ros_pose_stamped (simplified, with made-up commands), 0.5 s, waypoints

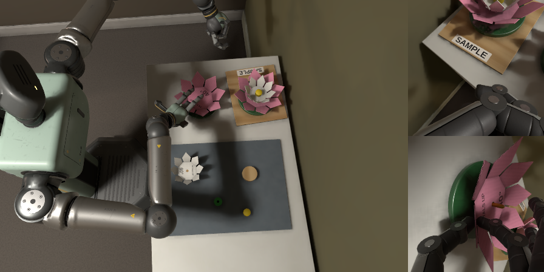R 476 188 57, 42 59 -69, 42 55 72, 0, tips 0 -10 144, 23 77 145, 0 8 146, -23 78 145. L 639 463 109, 50 -41 -76, -73 -67 -13, 0, tips 0 8 133, 23 39 43, 0 15 56, -23 40 39. Base. Camera 553 -329 1291, -1 31 -95, 100 2 0
right_pose: {position: {x: 0.4761, y: 0.1883, z: 0.0568}, orientation: {x: 0.289, y: 0.873, z: 0.374, w: 0.118}}
right_gripper: {position: 0.0000}
right_thumb: {thumb_x: 0.0000, thumb_y: -0.0097, thumb_z: 0.1444}
right_index: {index_x: 0.0230, index_y: 0.0773, index_z: 0.1451}
right_middle: {middle_x: 0.0000, middle_y: 0.0080, middle_z: 0.1463}
right_ring: {ring_x: -0.0230, ring_y: 0.0779, ring_z: 0.1448}
left_pose: {position: {x: 0.6392, y: 0.4627, z: 0.1087}, orientation: {x: 0.850, y: -0.400, z: 0.333, w: 0.083}}
left_gripper: {position: 0.0000}
left_thumb: {thumb_x: 0.0000, thumb_y: 0.0079, thumb_z: 0.1334}
left_index: {index_x: 0.0230, index_y: 0.0395, index_z: 0.0435}
left_middle: {middle_x: 0.0000, middle_y: 0.0150, middle_z: 0.0558}
left_ring: {ring_x: -0.0230, ring_y: 0.0399, ring_z: 0.0393}
base: {forward: 0.0000, left: 0.0000, turn_left: 0.000}

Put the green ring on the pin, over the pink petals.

right_pose: {position: {x: 0.4763, y: 0.1881, z: 0.0568}, orientation: {x: 0.289, y: 0.873, z: 0.374, w: 0.118}}
right_gripper: {position: 0.0162}
right_thumb: {thumb_x: 0.0000, thumb_y: -0.0183, thumb_z: 0.1442}
right_index: {index_x: 0.0230, index_y: 0.0994, index_z: 0.1318}
right_middle: {middle_x: 0.0000, middle_y: 0.0158, middle_z: 0.1463}
right_ring: {ring_x: -0.0230, ring_y: 0.0993, ring_z: 0.1315}
left_pose: {position: {x: 0.6392, y: 0.4628, z: 0.1086}, orientation: {x: 0.850, y: -0.401, z: 0.332, w: 0.084}}
left_thumb: {thumb_x: 0.0000, thumb_y: 0.0032, thumb_z: 0.1325}
left_index: {index_x: 0.0230, index_y: 0.0116, index_z: 0.0220}
left_middle: {middle_x: 0.0000, middle_y: -0.0019, middle_z: 0.0243}
left_ring: {ring_x: -0.0230, ring_y: 0.0052, ring_z: 0.0194}
